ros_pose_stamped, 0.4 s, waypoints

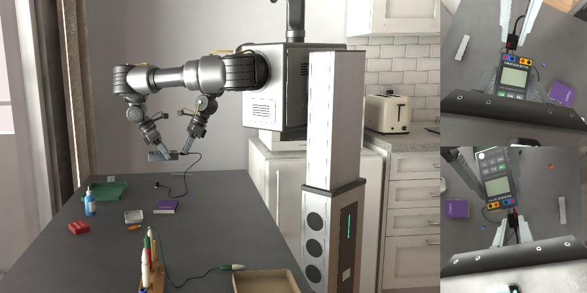R 513 118 157, 24 38 -89, 85 -53 0, 21. L 540 192 149, -29 -44 -85, -84 54 1, 65. Base. Camera -811 1160 523, 71 -67 -21, -69 -73 -2
right_pose: {position: {x: 0.5127, y: 0.1177, z: 0.1571}, orientation: {x: -0.852, y: -0.470, z: -0.202, w: 0.113}}
right_gripper: {position: 0.0207}
left_pose: {position: {x: 0.5401, y: 0.1916, z: 0.1491}, orientation: {x: 0.464, y: -0.842, z: 0.130, w: 0.243}}
left_gripper: {position: 0.0646}
base: {forward: 0.0000, left: 0.0000, turn_left: 0.000}

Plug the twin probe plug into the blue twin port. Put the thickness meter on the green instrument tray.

right_pose: {position: {x: 0.5181, y: 0.1258, z: 0.1563}, orientation: {x: -0.848, y: -0.472, z: -0.210, w: 0.118}}
right_gripper: {position: 0.0000}
left_pose: {position: {x: 0.5400, y: 0.1916, z: 0.1498}, orientation: {x: 0.464, y: -0.842, z: 0.130, w: 0.242}}
left_gripper: {position: 0.0542}
